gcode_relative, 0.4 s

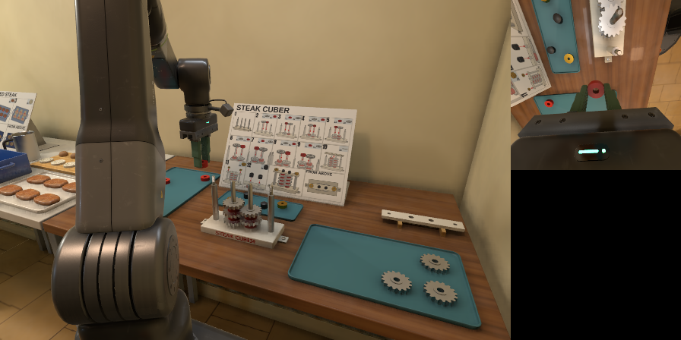R 502 175 164, -1 1 -100, -100 -1 0, 30. Base. Camera -153 -271 443, 85 37 -37, 40 -92 -1

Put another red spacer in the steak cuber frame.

G91 G1 X-23.1 Y-89.2 Z16.5 A0.0 B0.0 C0.0 S20.3
